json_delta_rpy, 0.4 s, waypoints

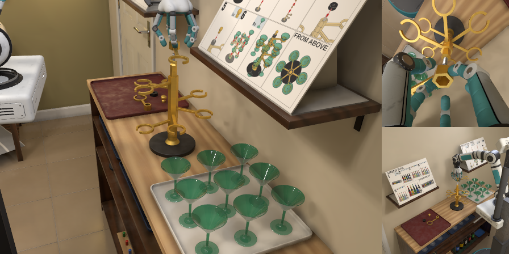R 581 123 1250, 3 -11 -99, 100 -7 3, 69, tips 0 -39 146, 20 -7 148, 26 36 146, -26 36 147, -21 -7 148. Base. Camera 351 -1014 1587, 21 85 -49, 97 -23 4

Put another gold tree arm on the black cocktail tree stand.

{"arm": {"position": {"x": 0.0, "y": 0.0, "z": -40.0}, "rotation": {"roll": 0.3, "pitch": -0.1, "yaw": 0.5}, "thumb": {"thumb_x": 0.0, "thumb_y": -0.1, "thumb_z": 0.7}, "index": {"index_x": -17.6, "index_y": 1.0, "index_z": -8.9}, "middle": {"middle_x": -0.4, "middle_y": -0.3, "middle_z": 0.3}, "ring": {"ring_x": 0.3, "ring_y": -0.1, "ring_z": -0.6}, "little": {"little_x": 17.7, "little_y": 2.1, "little_z": -9.1}}, "base": {"forward": 0.0, "left": 0.1, "turn_left": 0.0}}
